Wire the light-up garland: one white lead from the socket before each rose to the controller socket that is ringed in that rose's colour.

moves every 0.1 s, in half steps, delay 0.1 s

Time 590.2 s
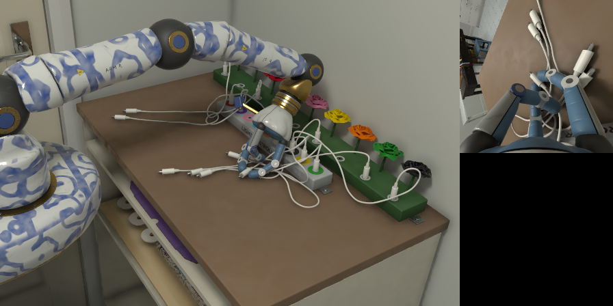C533 R519682506451570448548572551019t500528602i510502644m486505646e478613509

Ri478498486
Ri477503486
Ri479504488
Ri480505490m520494488
hold
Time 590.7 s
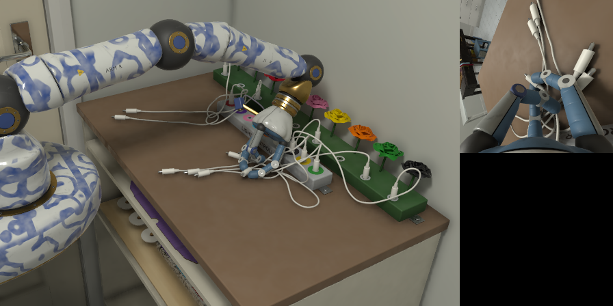C533 R519683506450569448548572551017t500528602i506496640m486503645e478613509

hold
hold
hold
hold
hold
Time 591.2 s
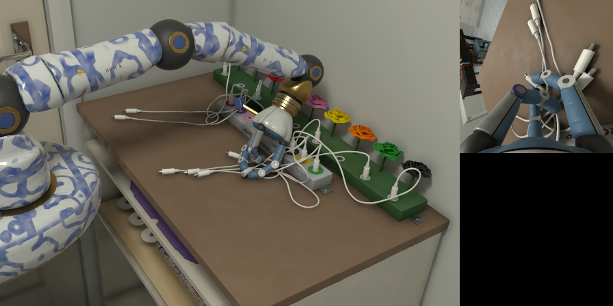C533 R519682506450569448548572551017t500528602i506496640m486504645e478613509

R500500500
hold
hold
hold
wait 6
Ri513507504m494503500
